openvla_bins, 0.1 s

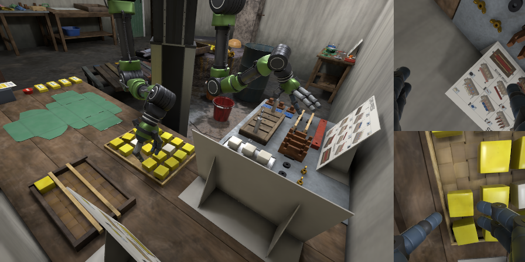R -191 93 760, -12 81 58, 60 -41 69, 47, tips 0 -32 145, 12 31 147, -12 31 147. L 440 -87 778, 54 84 -9, 13 3 99, 126, tips 0 75 145, 12 -74 147, -12 -74 147. Base. Camera 622, 11 -80 -58

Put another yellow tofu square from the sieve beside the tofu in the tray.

128 128 128 128 128 128 95 128 128 128 128 128 128 128 128 128 128 128 128 128 128 128 255 128 128 128 128 128 128 128 128 128 128 128 128
